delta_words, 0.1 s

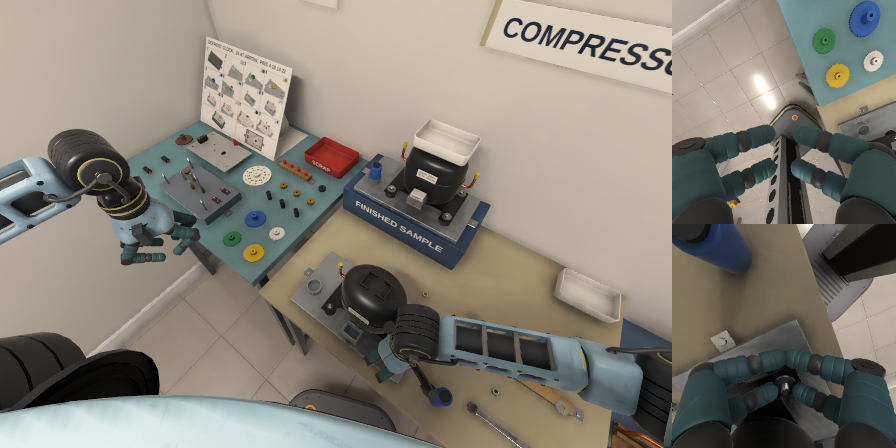R 127 665 116, 0 100 0, -89 0 -46, 0, tips 19 -6 108, 19 8 108, -19 16 109, -19 -14 109. L -317 456 271, 0 100 0, 90 0 44, 14, tips 19 15 109, 19 -15 109, -19 -15 109, -19 15 109. Base. Camera 1493, 0 80 59, 100 0 0

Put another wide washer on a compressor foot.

R left 1 down 1t500499500i500500500m500497498r500502498 L right 0 open 1t500500500i500500500m500500500r500500500 B500500500
